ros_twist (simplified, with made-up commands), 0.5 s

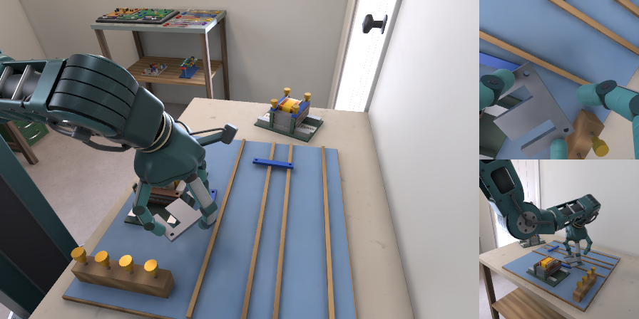R 509 -31 100, 21 -8 -98, 2 -100 8, 75, tips 0 -55 152, 24 14 149, -48 28 153. Base. Camera 665 -288 455, -21 74 -64, 97 25 -3

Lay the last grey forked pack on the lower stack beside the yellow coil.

twist: {linear: {x: -0.141, y: -0.012, z: 0.005}, angular: {x: 0.01, y: 0.09, z: -1.58}}
gripper: {position: 0.060}
thumb: {thumb_x: 0.000, thumb_y: 0.000, thumb_z: 0.000}
index: {index_x: 0.000, index_y: 0.000, index_z: 0.000}
middle: {middle_x: 0.000, middle_y: 0.000, middle_z: 0.000}
cmd_vel: {linear: {x: 0.000, y: 0.000}, angular: {z: 0.000}}
